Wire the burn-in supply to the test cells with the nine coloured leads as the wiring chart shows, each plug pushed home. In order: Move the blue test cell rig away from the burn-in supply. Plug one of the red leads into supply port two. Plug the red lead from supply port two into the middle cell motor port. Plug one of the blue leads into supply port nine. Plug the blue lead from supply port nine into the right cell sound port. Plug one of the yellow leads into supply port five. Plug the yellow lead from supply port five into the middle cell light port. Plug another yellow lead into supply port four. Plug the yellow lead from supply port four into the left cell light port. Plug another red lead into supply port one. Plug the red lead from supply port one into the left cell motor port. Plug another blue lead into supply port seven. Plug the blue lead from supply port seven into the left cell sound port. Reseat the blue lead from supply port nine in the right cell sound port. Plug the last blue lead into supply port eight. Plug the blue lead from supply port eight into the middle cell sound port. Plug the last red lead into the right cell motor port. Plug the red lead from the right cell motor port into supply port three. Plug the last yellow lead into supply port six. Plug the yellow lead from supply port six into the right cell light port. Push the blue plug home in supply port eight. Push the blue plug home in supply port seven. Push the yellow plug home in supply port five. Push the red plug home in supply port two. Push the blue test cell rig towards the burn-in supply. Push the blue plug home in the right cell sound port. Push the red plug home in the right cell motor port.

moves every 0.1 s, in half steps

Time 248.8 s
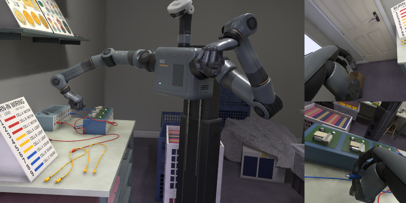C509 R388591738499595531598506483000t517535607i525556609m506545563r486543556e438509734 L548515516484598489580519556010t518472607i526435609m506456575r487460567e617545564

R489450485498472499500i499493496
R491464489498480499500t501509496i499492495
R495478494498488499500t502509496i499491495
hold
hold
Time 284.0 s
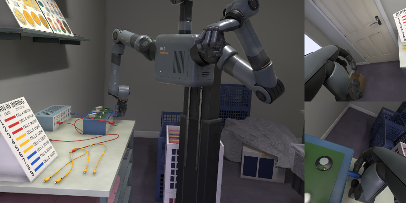C509 R445611779471595490519516597004t517532608i525560609m506543574r487540566e453477746 L548499516484598489580519556010t518472607i526435609m506456575r487460567e617530564

Rt500503500i500501500
Ri500501500
Rt500502500
Rt500503500
Rt500504500
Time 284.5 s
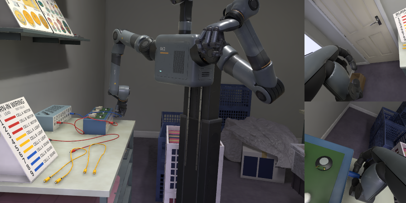C509 R445611779471595490519516597001t517535608i525561609m506543574r487540566e453477746 L548499516484598489580519556010t518472607i526435609m506456575r487460567e617530564

Rt500499500
Rt501505497i499493497m500500499r500500499
Rt502512493i499486492m500500497r500500497
Rt504520488i499481487
Ri499483488m500500497r500500497
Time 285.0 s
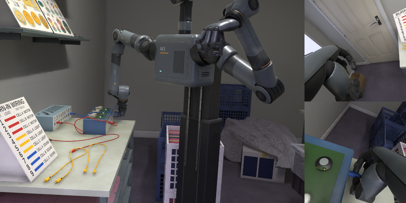C509 R445611779471595490519516597000t517537606i525558608m506544572r487540564e453477746 L548499516484598489580519556010t518472607i526435609m506456575r487460567e617530564

Rt504518490i499482489m500500497r500500497
Rm500500497
Rm500500497r500500497
Rm500500497r500500497
R499498494
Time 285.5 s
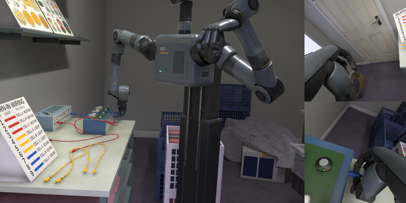C509 R445611779471595490519516597000t516538606i525558608m506544568r487540560e453477746 L548499516484598489580519556010t518472607i526435609m506456575r487460567e617530564

R497496493m500500497r500501498
R493496493
R491498492
R491498492m500501498r500501499
hold
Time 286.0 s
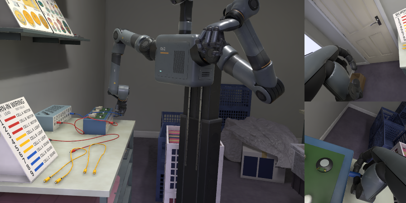C509 R445610779471595490519516597000t516539606i525559608m506544565r487541558e453476746 L548499516484598489580519556010t518472607i526435609m506456575r487460567e617530564

R490500490 L499502497
hold
hold
R490502486
R490504483
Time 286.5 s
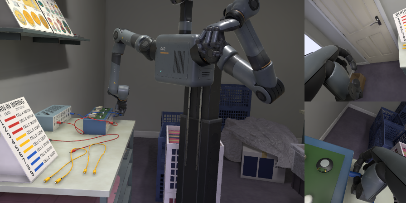C509 R445610779471595490520516597000t516539606i525559608m506545563r487542557e453476746 L549499516484598489580519556010t518472607i526435609m506456575r487460567e617530564

R481504482
R475502483
R475500483499498502500
R477502484
R477502484
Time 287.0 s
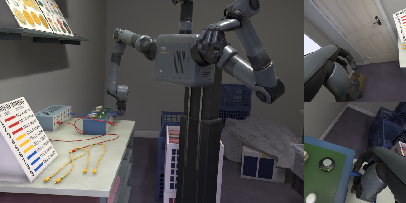C509 R444610779471595491521515597000t515539606i525560608m506545563r487542557e453476746 L549499516484598489580520556010t518472607i526435609m506456575r487460567e617530564

R478500483
R478500483
hold
R479506485 L496502495
R479508485
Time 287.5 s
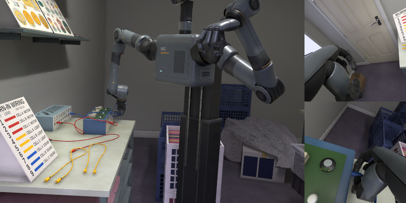C509 R444610779471595491521516597000t515540606i525560609m506545563r487542557e453476746 L549499516484598489580520556010t518472607i526435609m506456575r487460567e617530564

R479508485
hold
R479504485
R486502485
R493500488
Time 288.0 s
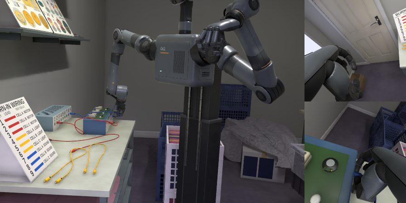C509 R443611779470595491520516597000t515540606i525560609m506545563r487542557e453477746 L549499516484598489580519556010t518472607i526435609m506456575r487460567e617530564

R503502492t504512494i499485492r500501499 L496502495
Rt501504498i499494498r500501500
Rt499500500i500500501r500499500
Rt499499500i500501500r500499501
R500502493t500498499 L498500499
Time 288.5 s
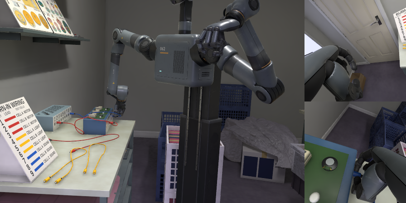C509 R443611778470595490519516597000t515539606i525563610m506545563r487542557e452477746 L549499516484598489580519556010t518472607i526435609m506456575r487460567e618530564

R501502496i500499499
R501500496t500498500i500500499
R502484497t500492501i500503499m500499504r500499503
R509470497t501491502i500504499m500500506r500499505
R532466500t502492501m500500506r500498506
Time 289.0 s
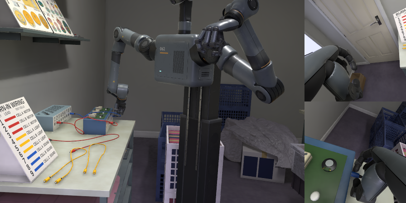C509 R444608778471595490519516597006t515532606i526566609m506544567r487541560e455473747 L548499516484598489580519556010t518472607i526435609m506456575r487460567e618530564

R553472500t502496501i500500501m500500506r500500506
R558478501m500500505r500500504
R549482499i500498500m500500504r500500503
R527490499m500500503 L500500500
Rt500499500r500500501
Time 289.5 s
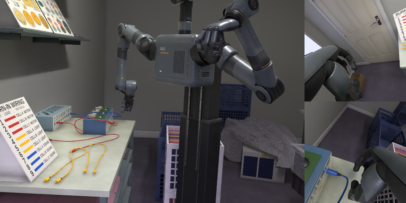C509 R456602778471595490519516597010t517528607i526565609m506544574r487540566e460468748 L548499516484598489580519556010t518472607i526435609m506456575r487460567e617530564

hold
hold
R496474495
R490446483
R475430461502500501500
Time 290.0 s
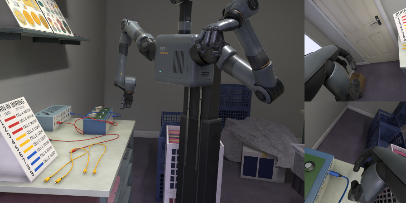C509 R454594775470595490519516597011t517527607i526565609m506544575r487540567e465462748 L548499516484598489580519556010t518472607i526435609m506456575r487460567e617530564

R461428437502500501500
R451436416502500501500
R448452402502500501500
R454466391502500504500
R461474386
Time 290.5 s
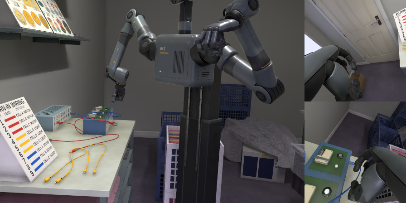C509 R442580750469595493518513597011t517527607i526565609m506544575r487540567e473450744 L548500516484598489580519556010t518472607i526435609m506456575r487460567e617530564

R472482382501500503500
R480488377503500502500
R489494374502500504500
R496500371502500504500
R504504374
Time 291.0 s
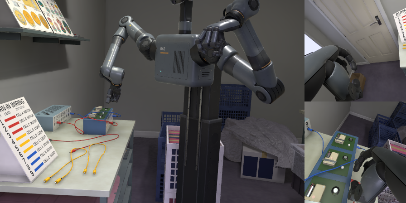C509 R440577717467594496518511598011t517527607i526565609m506544575r487540567e462461745 L548499516484598489580519556010t518472607i526435609m506456575r487460567e617530564

R513508375501500503500
R520514375502500504500
R527518375502500504500
R533522377e412622416
R537528382501500503500e426614396
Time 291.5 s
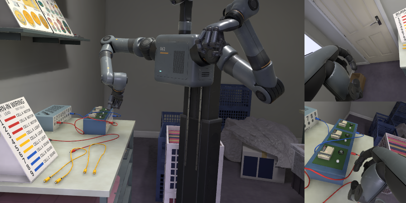C509 R447582685465594498518509598011t517527607i526565609m506544575r487540567e437491732 L548499516484598489580519556010t518472607i526435609m506456575r487460567e617530564

R537538392503500502500
R538546405e465596391
R531548434e483564411
R519544462499498502500e494540445
R509526484e499520477
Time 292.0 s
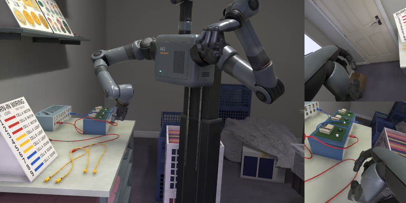C509 R454593667464593500517507598011t517527607i526565609m506544575r487540567e428512707 L548500515484598489580519556010t518472607i526435609m506456575r487460567e617530564

hold
hold
hold
R500500500
R501500503 B500500502
